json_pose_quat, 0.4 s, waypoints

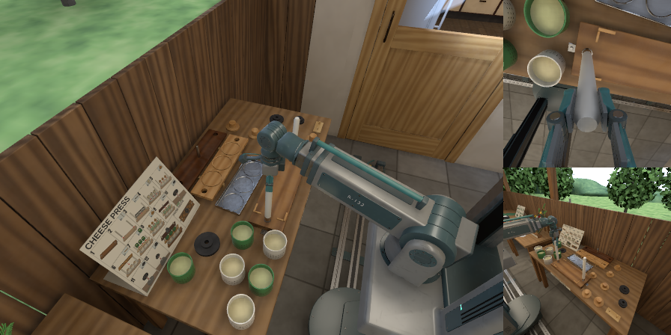R 505 -132 264, 0 0 -100, 26 -97 0, 25. Base. Camera 328 480 1030, 25 -64 -73, -93 -36 -1
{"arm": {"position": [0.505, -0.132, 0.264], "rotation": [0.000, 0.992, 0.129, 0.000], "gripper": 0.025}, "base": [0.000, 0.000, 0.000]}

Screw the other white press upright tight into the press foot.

{"arm": {"position": [0.506, -0.132, 0.264], "rotation": [0.000, 0.930, -0.367, 0.000], "gripper": 0.000}}
